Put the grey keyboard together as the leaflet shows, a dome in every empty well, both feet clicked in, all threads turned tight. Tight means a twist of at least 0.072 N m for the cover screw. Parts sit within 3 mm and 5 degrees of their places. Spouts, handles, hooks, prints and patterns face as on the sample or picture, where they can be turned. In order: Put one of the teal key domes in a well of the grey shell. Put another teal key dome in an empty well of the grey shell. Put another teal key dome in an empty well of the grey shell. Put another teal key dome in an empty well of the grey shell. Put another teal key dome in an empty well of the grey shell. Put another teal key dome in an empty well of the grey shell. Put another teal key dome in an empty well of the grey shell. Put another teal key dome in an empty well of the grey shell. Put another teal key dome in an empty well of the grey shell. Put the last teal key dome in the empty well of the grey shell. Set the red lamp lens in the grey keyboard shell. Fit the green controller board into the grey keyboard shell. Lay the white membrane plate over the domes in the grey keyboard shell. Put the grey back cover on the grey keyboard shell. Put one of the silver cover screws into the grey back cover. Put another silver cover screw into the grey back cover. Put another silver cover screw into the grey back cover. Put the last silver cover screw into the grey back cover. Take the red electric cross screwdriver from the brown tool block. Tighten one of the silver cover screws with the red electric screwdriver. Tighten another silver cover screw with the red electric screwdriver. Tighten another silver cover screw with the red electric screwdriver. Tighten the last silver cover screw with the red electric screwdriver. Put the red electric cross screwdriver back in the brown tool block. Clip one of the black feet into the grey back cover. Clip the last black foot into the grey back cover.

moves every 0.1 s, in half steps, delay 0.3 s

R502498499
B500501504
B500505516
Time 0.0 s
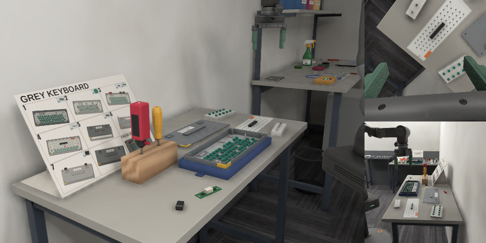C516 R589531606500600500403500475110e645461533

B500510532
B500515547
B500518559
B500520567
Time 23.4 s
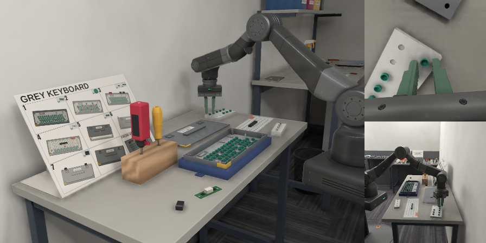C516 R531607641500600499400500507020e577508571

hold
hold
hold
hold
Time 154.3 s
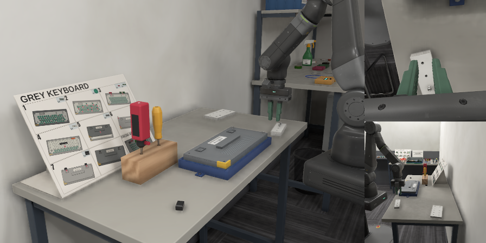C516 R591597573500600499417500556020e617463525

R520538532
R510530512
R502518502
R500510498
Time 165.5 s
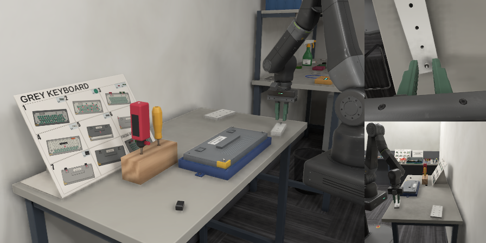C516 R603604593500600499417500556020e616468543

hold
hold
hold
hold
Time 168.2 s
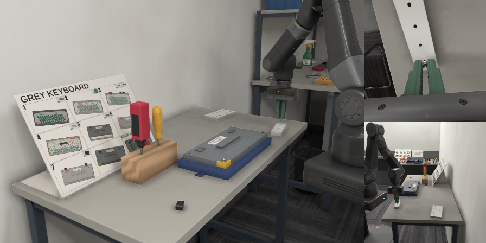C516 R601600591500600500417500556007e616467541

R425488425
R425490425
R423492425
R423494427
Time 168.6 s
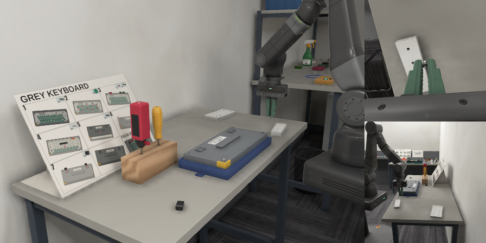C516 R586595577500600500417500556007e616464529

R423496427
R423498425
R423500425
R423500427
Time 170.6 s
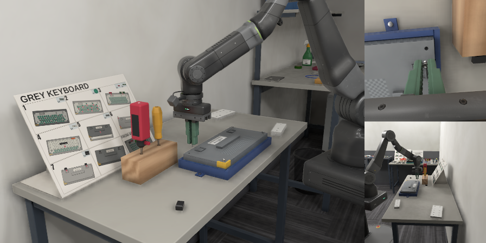C516 R506595501501600500417500556007e579477497

R502504500
R502502500
hold
hold
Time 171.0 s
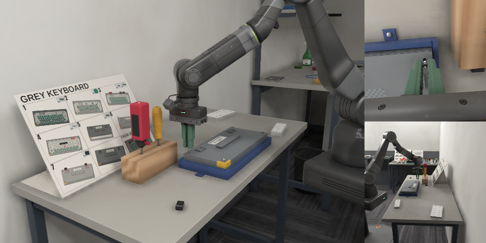C516 R504597499500600500417500556007e577480495

hold
hold
R502498502
R504498502
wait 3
R502508500
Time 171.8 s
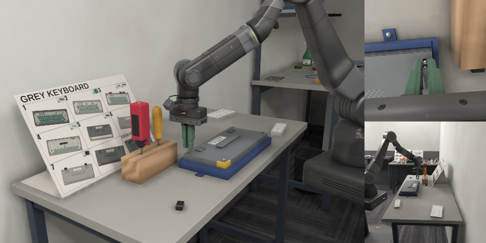C516 R505597499500600500417500556007e576480495

R502516500
R502518500
R502512502
R502506502
R502502500
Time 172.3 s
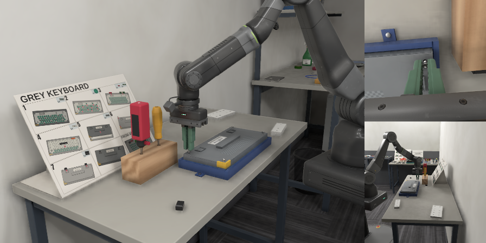C516 R505599499500600500417500556007e576480495

hold
hold
R502500500500500500513
hold
hold
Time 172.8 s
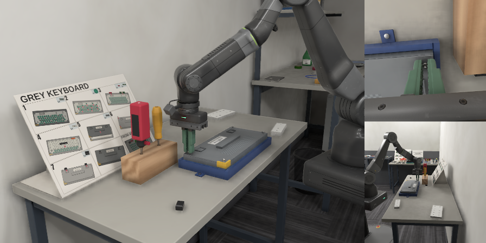C516 R505600499500600500417500556007e575481495

hold
hold
hold
R502494502
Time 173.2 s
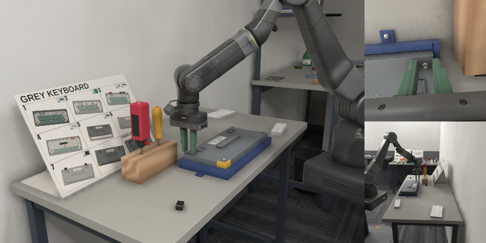C516 R505601499500600500417500556020e575481495

R502490502
R502486500
R502478500
R502458500
R500436500500500500536
R498416498
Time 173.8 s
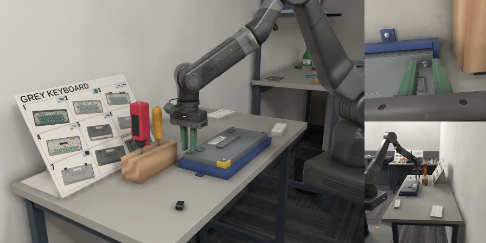C516 R505599499500600500417500556020e575480495

R496404498500498500500
R492400496
R486402494502496500500
R478404490
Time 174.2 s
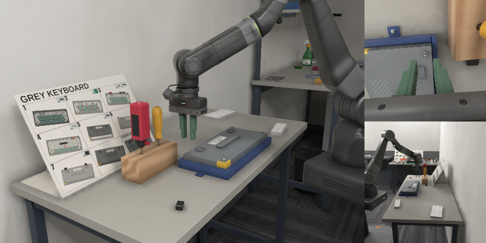C516 R504587499500600500417500556033e581476496

R470406486500498500500
R456416481
R442432475500498500500
R424458469500496500500
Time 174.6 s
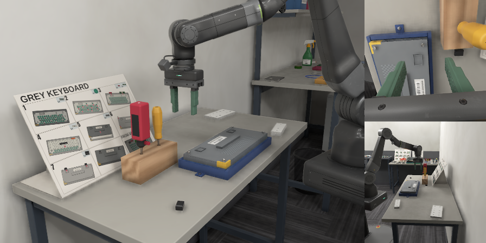C516 R501566498500600501416500554056e587473496

R414482463
R411500461
R418510465500498500500
R438516475
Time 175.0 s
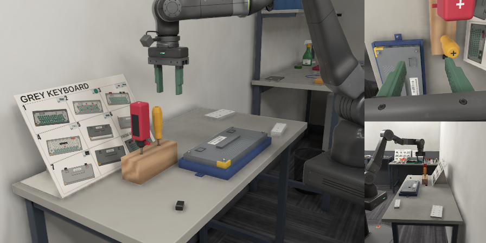C516 R489551492500600500415500552056e580477494

R460520485
R482512492
hold
hold
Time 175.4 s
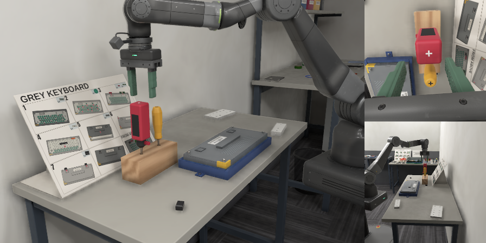C516 R471553485501600501414500551056e564491489

hold
R508522500500504502500
R510544500500508502500
R510552500
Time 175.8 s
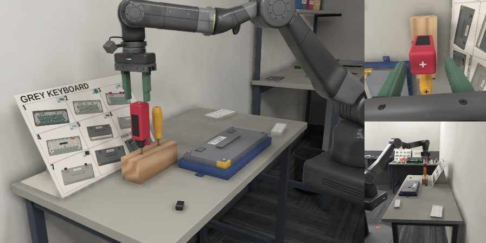C516 R469555484500600500414500551056e561494488

R504550500
R502548500
R502542500
R504536500
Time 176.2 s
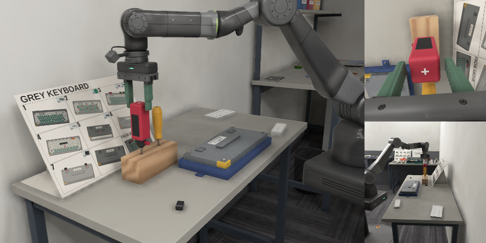C516 R470562484500600500416500554056e562493488

R504528500
R502516500
hold
hold
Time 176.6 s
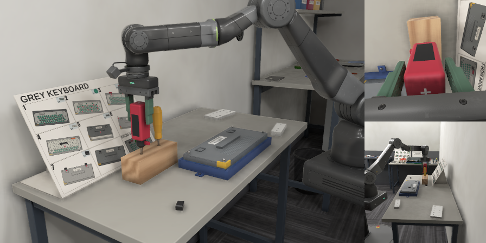C516 R470572484500600500416500554056e561494488

R502498500500500500472
hold
hold
hold
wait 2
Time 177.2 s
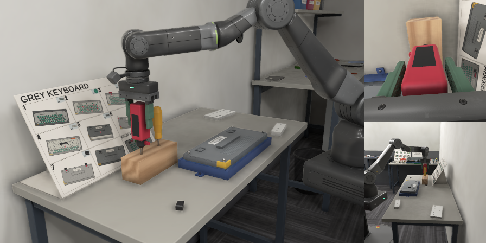C516 R470574484500600500416500554056e560495488

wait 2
R504484500
R504468502
R504448502
R502434500
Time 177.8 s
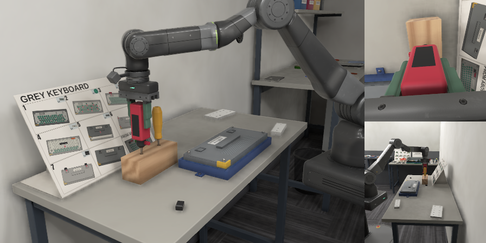C516 R470574484500600501416499554042e561495488

R502420500
R510416500
R540438497
R574468495
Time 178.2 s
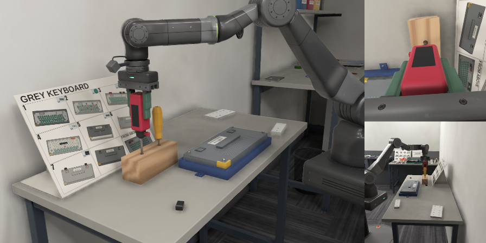C516 R470565484500600500416500554042e562493488

R594486501
R596494511
R588498529
R579500547
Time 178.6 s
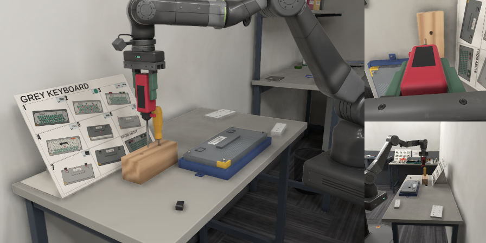C516 R477553484500600500416500554042e570486489

R569504561
R559510563
R539520546
R520524524
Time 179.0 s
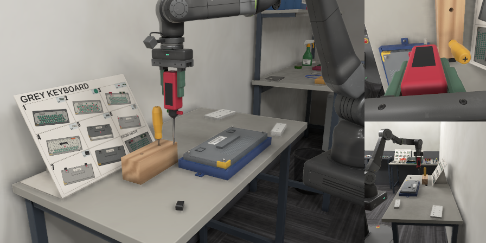C516 R496553489499600500416499554042e587473493

R508518510
R504504504498500500500
hold
hold
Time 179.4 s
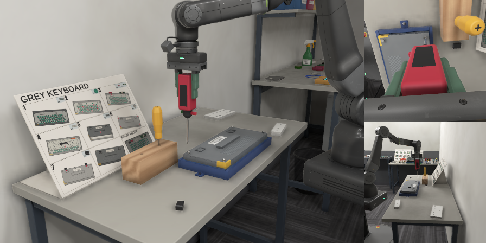C516 R504557499500600500416500554042e593470498

R504502500
R506510500
R506516500
R504520500
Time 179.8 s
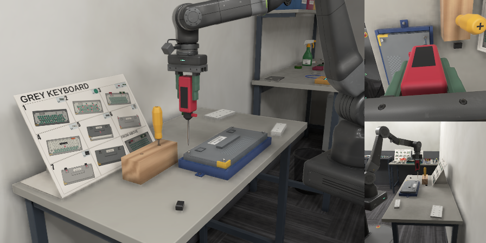C516 R504558499500600499416500554042e593470498

R502518500
R502514500
R502510500
R502510500
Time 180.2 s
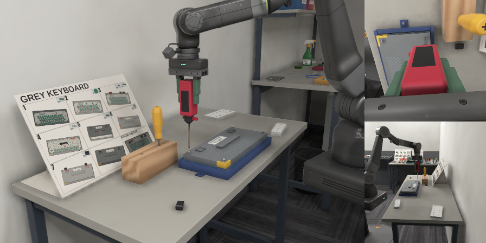C516 R505561499500600499416500554042e592470498

hold
R502512500
hold
hold
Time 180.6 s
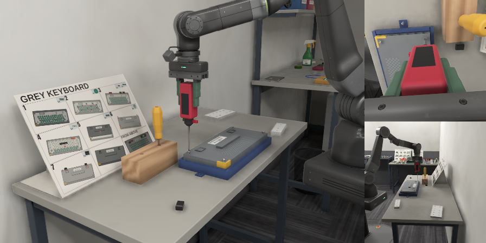C516 R505563499500600500416500554042e591470498

hold
hold
hold
R502512502
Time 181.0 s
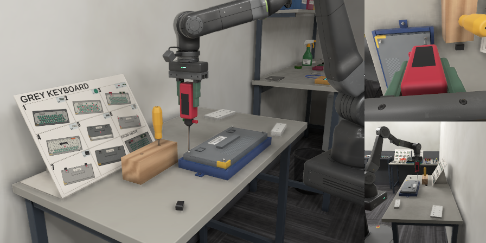C516 R505563499500600500416500554042e591470497

hold
hold
R502512500
hold
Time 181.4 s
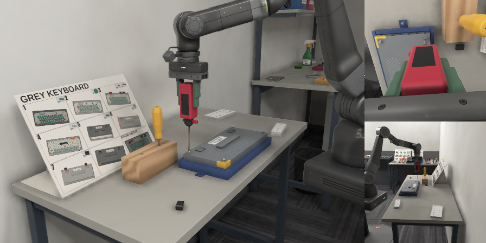C516 R505563499500600500416500554042e591470498

hold
hold
hold
hold
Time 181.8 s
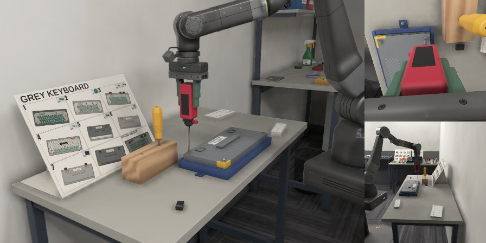C516 R505563499500600500416500554042e591470497

R502512500
hold
hold
hold
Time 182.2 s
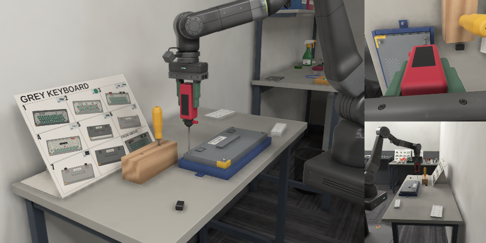C516 R505563499500600500416500554042e591470497

hold
hold
R502512502
hold
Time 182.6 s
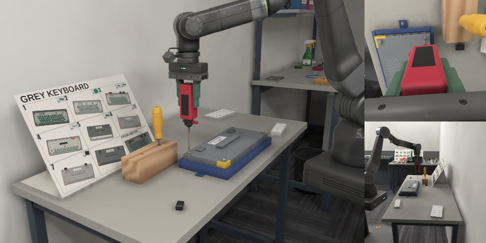C516 R505563499500600500416500554042e591470497

hold
R502510500
hold
hold
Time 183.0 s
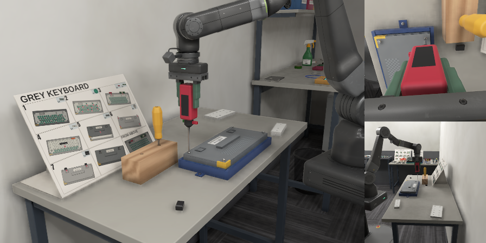C516 R505564499500600500416500554042e591471498

R502512500
hold
hold
R502512502
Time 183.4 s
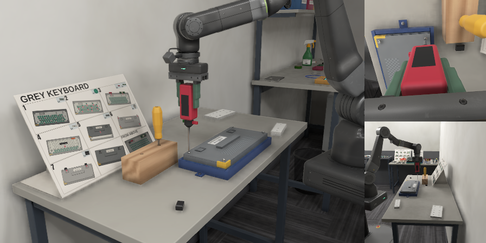C516 R505564499500600500415500553042e591471497

hold
hold
R502508502500496500500
R502502502500490500500
